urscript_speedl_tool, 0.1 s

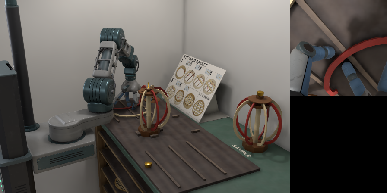R -89 723 1812, 0 100 0, -49 0 87, 26, tips 0 -23 157, 124 0 138, 0 23 158, -124 0 138. Base. Camera 753, -1 35 94, 100 2 0

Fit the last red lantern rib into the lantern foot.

speedl(in_tool([0.000, 0.000, 0.000, 0.00, 0.00, 0.00]), a=5)
rq_move(227)
set_thumb([0.000, 0.000, -0.010])
set_index([0.000, 0.000, 0.000])
set_middle([0.000, 0.000, 0.000])
set_ring([0.000, 0.000, 0.000])
set_base([0.000, 0.000, 0.00])
